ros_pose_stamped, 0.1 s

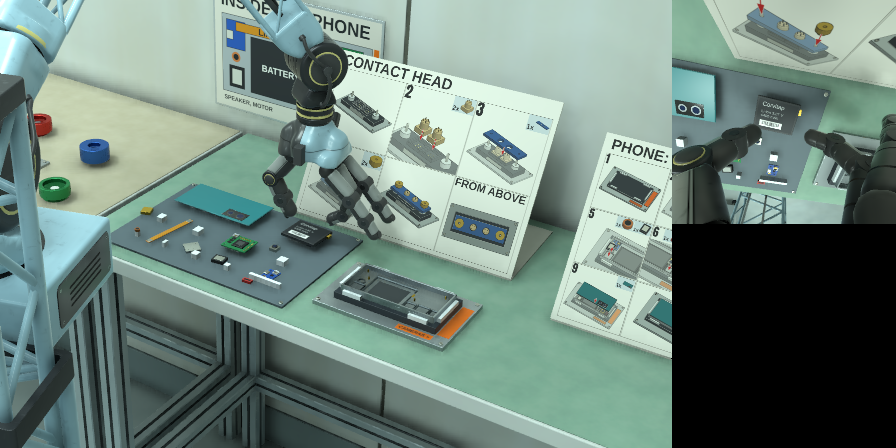R 679 -246 59, 1 0 -100, -17 -99 0, 55, tips 0 -42 169, 30 123 158, 0 37 167, -30 123 158. Camera -920 -647 975, 85 19 -49, 24 -97 3
pose: {position: {x: 0.6789, y: -0.2459, z: 0.0587}, orientation: {x: -0.996, y: 0.084, z: -0.004, w: 0.001}}
gripper: {position: 0.0550}
thumb: {thumb_x: 0.0000, thumb_y: -0.0417, thumb_z: 0.1692}
index: {index_x: 0.0303, index_y: 0.1235, index_z: 0.1579}
middle: {middle_x: 0.0000, middle_y: 0.0366, middle_z: 0.1669}
ring: {ring_x: -0.0303, ring_y: 0.1228, ring_z: 0.1583}

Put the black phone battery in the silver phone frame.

pose: {position: {x: 0.6863, y: -0.2360, z: 0.0535}, orientation: {x: -0.990, y: 0.144, z: -0.004, w: 0.000}}
gripper: {position: 0.0586}
thumb: {thumb_x: 0.0000, thumb_y: -0.0421, thumb_z: 0.1655}
index: {index_x: 0.0303, index_y: 0.1246, index_z: 0.1573}
middle: {middle_x: 0.0000, middle_y: 0.0399, middle_z: 0.1675}
ring: {ring_x: -0.0303, ring_y: 0.1243, ring_z: 0.1565}
